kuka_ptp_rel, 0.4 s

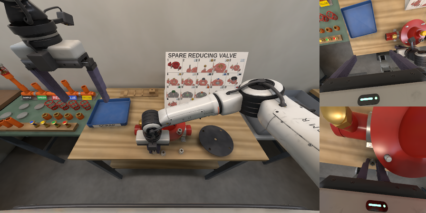R joints 81 7 -108 100 -102 73 -84, 344 27 17, 0 0 -100, 0 -100 0, 27. L joints 135 51 -117 108 -62 91 -130, 409 250 319, 0 0 -100, -1 -100 0, 128. Torso joints 397. Base. Head 0 48. Camera 149 0 564, 67 0 -74, 0 -100 0

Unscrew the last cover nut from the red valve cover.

R: PTP_REL {A1 5.29, A2 1.37, A3 4.81, A4 4.45, A5 5.39, A6 4.58, A7 1.99}
